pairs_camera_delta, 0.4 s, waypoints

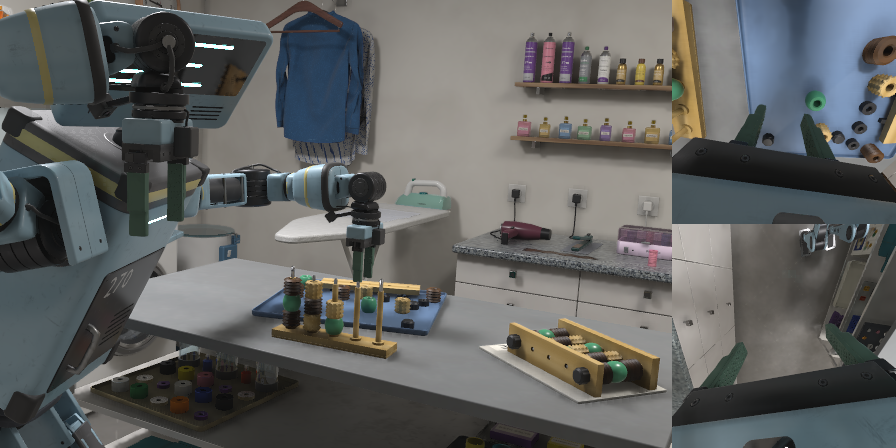R -217 -7 921, -4 99 16, 14 -15 98, 110. L 63 120 1775, -5 99 14, 43 -11 89, 50. Base. Camera 1338, 4 -99 -15

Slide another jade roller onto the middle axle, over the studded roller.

R: position x=+0 y=+0 z=+0 | L: position x=+18 y=+24 z=+62 rotation rx=+0.2 ry=+0.0 rz=-0.2 | base forward=+0 left=+0 turn_left=+0.0
